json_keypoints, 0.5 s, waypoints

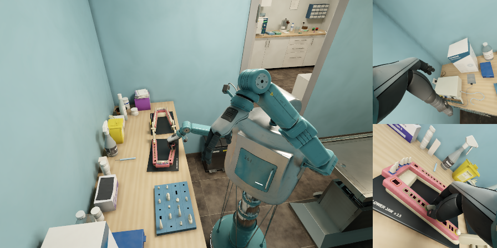R 133 -620 74, 0 -1 -100, 62 -79 1, 2, tips 15 35 124, 16 61 125, 7 45 64. L 485 -5 693, 8 0 -100, -100 0 -8, 96, tips 15 12 123, 21 -106 124, 4 -106 125. Base. Camera 873 234 1108, -59 -56 -58, -69 73 -1
{"right": {"points": [133.2, -618.2, 193.6, 126.5, -610.8, 73.5, 140.4, -628.4, 73.7], "thumb": [15.3, 35.3, 124.5], "index": [15.8, 60.6, 125.5], "middle": [6.7, 44.7, 64.5]}, "left": {"points": [475.6, -4.5, 812.8, 426.9, -4.9, 688.7, 542.6, -4.7, 697.5], "thumb": [15.2, 12.0, 123.1], "index": [21.2, -105.7, 124.2], "middle": [4.1, -106.2, 125.3]}, "base": [0.0, 0.0, 0.000]}

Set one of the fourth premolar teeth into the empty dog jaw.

{"right": {"points": [143.2, -611.0, 215.7, 133.0, -598.5, 95.8, 152.2, -622.9, 95.6], "thumb": [15.1, 27.8, 124.6], "index": [14.7, 67.0, 125.6], "middle": [6.7, 44.7, 66.5]}, "left": {"points": [475.5, -4.8, 812.9, 426.8, -5.2, 688.9, 542.4, -5.0, 697.7]}, "base": [0.1, 0.0, 0.000]}
